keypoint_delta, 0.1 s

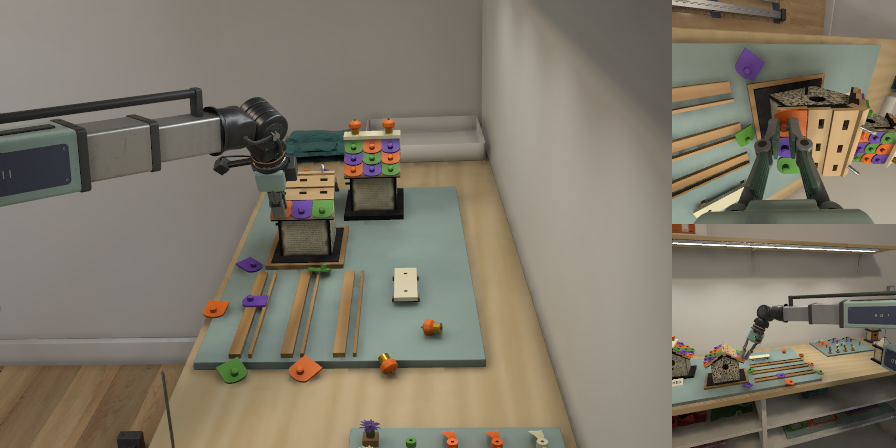R -141 585 1614, 4 87 49, 6 -50 87, 11. Base. Camera 730, -2 36 93, 100 5 0

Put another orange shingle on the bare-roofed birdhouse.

R500501500499505491501495509 B500500500
